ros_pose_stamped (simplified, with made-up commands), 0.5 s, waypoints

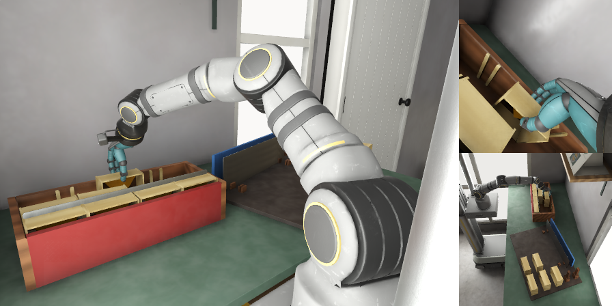R 669 56 135, 1 2 -100, 100 0 1, 38, tips 13 14 104, 20 64 105, 5 64 105. Base. Camera -74 300 428, 74 -60 -30, -63 -78 2
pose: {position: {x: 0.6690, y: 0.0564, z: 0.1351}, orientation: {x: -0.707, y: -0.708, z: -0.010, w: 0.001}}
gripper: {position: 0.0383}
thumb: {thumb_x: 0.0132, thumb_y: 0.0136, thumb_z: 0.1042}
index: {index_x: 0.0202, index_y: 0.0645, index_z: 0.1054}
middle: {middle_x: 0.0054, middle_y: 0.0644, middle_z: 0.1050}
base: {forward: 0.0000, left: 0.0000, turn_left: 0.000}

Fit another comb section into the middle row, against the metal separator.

pose: {position: {x: 0.6662, y: 0.1146, z: 0.1349}, orientation: {x: -0.706, y: -0.708, z: -0.010, w: 0.000}}
gripper: {position: 0.0238}
thumb: {thumb_x: 0.0137, thumb_y: 0.0205, thumb_z: 0.1033}
index: {index_x: 0.0199, index_y: 0.0609, index_z: 0.1050}
middle: {middle_x: 0.0053, middle_y: 0.0608, middle_z: 0.1044}
base: {forward: 0.0000, left: 0.0001, turn_left: 0.000}
